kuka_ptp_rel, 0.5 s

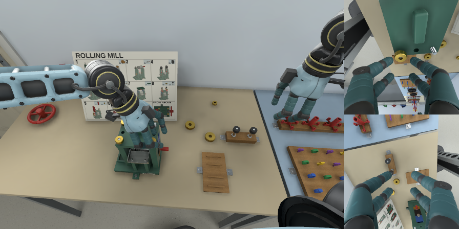R joints 137 101 -119 126 -86 108 58, 331 -400 1129, 1 0 -100, -86 50 0, 36, tips 19 -26 131, 19 26 131, -19 26 131, -19 -26 131. L joints 106 22 -109 103 -60 56 41, 380 -48 1063, -19 -37 -91, 88 -47 1, 30, tips 18 23 131, 19 -23 131, -19 -23 131, -19 23 131. Torso joints 792. Base. Camera 126 -22 1486, 60 -17 -78, -28 -96 0

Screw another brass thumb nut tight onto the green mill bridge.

R: PTP_REL {A1 -0.05, A2 -0.13, A3 -0.09, A4 -0.08, A5 -0.01, A6 -0.13, A7 0.02}
R: GRIP(35.6)
L: PTP_REL {A1 19.29, A2 -13.08, A3 -14.28, A4 12.22, A5 -31.36, A6 -14.15, A7 94.47}
L: GRIP(26.6)
L: SET_thumb({thumb_x 0.0, thumb_y -5.1, thumb_z 0.0})
L: SET_index({index_x 0.0, index_y 4.0, index_z -0.3})
L: SET_middle({middle_x 0.0, middle_y 4.4, middle_z 0.3})
L: SET_ring({ring_x 0.0, ring_y -3.9, ring_z -0.2})
